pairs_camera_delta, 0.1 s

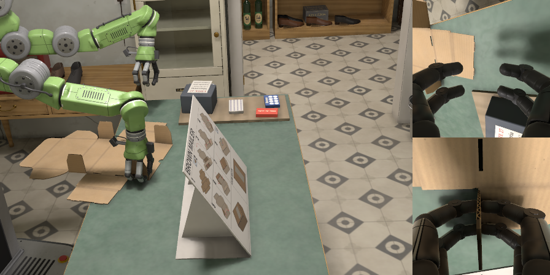R -206 129 1740, 4 87 49, 28 -48 83, 0, tips 19 -9 130, 18 5 129, -18 5 130, -18 -9 130. L -227 -194 2083, -3 98 17, 26 -16 95, 46, tips 18 31 131, 18 -31 131, -18 -31 131, -18 32 131. Base. Camera 949, -6 -87 -49

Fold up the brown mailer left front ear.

R: position x=-16 y=+2 z=-7 rotation rx=+1.4 ry=+3.7 rz=+4.5 thumb thumb_x=+0 thumb_y=+12 thumb_z=-8 index index_x=-1 index_y=-18 index_z=-13 middle middle_x=-1 middle_y=-22 middle_z=-17 ring ring_x=-1 ring_y=+21 ring_z=-15 | L: position x=+0 y=+0 z=+0 grip=-1 thumb thumb_x=+0 thumb_y=+1 thumb_z=+0 index index_x=+0 index_y=+0 index_z=+1 middle middle_x=+0 middle_y=+0 middle_z=+0 ring ring_x=+0 ring_y=+0 ring_z=-1 | base forward=+0 left=+0 turn_left=+0.0
